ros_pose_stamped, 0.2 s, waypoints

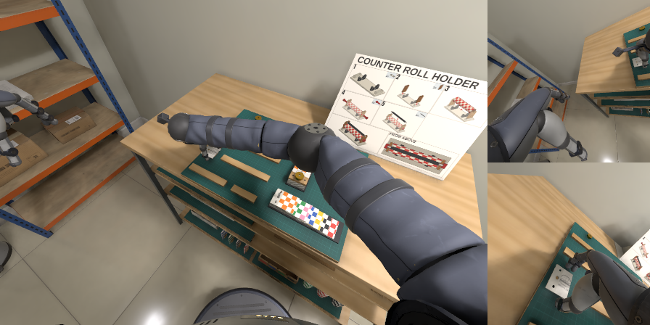R 612 75 36, 2 -1 -100, 82 -57 3, 63, tips 15 8 125, 24 86 126, 6 86 125, -10 40 66, -21 39 59. L 449 414 270, 0 0 -100, -100 0 0, 96, tips 15 12 123, 23 -106 124, 6 -106 125, -10 -40 67, -21 -39 60. Base. Head -3 51. Camera 126 -4 560, 63 -4 -78, -6 -100 0
right_pose: {position: {x: 0.6125, y: 0.0750, z: 0.0358}, orientation: {x: 0.885, y: 0.466, z: 0.007, w: 0.012}}
right_gripper: {position: 0.0634}
right_thumb: {thumb_x: 0.0147, thumb_y: 0.0076, thumb_z: 0.1246}
right_index: {index_x: 0.0238, index_y: 0.0859, index_z: 0.1256}
right_middle: {middle_x: 0.0060, middle_y: 0.0862, middle_z: 0.1251}
right_ring: {ring_x: -0.0097, ring_y: 0.0402, ring_z: 0.0656}
right_little: {little_x: -0.0214, little_y: 0.0393, little_z: 0.0593}
left_pose: {position: {x: 0.4491, y: 0.4140, z: 0.2705}, orientation: {x: -0.707, y: 0.707, z: 0.001, w: 0.000}}
left_gripper: {position: 0.0960}
left_thumb: {thumb_x: 0.0151, thumb_y: 0.0123, thumb_z: 0.1230}
left_index: {index_x: 0.0232, index_y: -0.1056, index_z: 0.1243}
left_middle: {middle_x: 0.0059, middle_y: -0.1062, middle_z: 0.1253}
left_ring: {ring_x: -0.0099, ring_y: -0.0400, ring_z: 0.0665}
left_little: {little_x: -0.0210, little_y: -0.0391, little_z: 0.0600}
base: {forward: 0.0000, left: 0.0000, turn_left: 0.000}
head: {pan: -0.059, tilt: 0.891}

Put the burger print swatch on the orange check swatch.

right_pose: {position: {x: 0.6116, y: 0.0754, z: 0.0312}, orientation: {x: 0.885, y: 0.466, z: 0.007, w: 0.012}}
right_gripper: {position: 0.0639}
right_thumb: {thumb_x: 0.0147, thumb_y: 0.0081, thumb_z: 0.1246}
right_index: {index_x: 0.0237, index_y: 0.0860, index_z: 0.1256}
right_middle: {middle_x: 0.0060, middle_y: 0.0863, middle_z: 0.1251}
right_ring: {ring_x: -0.0098, ring_y: 0.0402, ring_z: 0.0658}
right_little: {little_x: -0.0211, little_y: 0.0391, little_z: 0.0595}
left_pose: {position: {x: 0.4490, y: 0.4140, z: 0.2706}, orientation: {x: -0.707, y: 0.707, z: 0.001, w: 0.000}}
left_thumb: {thumb_x: 0.0150, thumb_y: 0.0120, thumb_z: 0.1231}
left_index: {index_x: 0.0226, index_y: -0.1056, index_z: 0.1242}
left_middle: {middle_x: 0.0055, middle_y: -0.1062, middle_z: 0.1253}
left_ring: {ring_x: -0.0099, ring_y: -0.0402, ring_z: 0.0663}
left_little: {little_x: -0.0214, little_y: -0.0392, little_z: 0.0602}
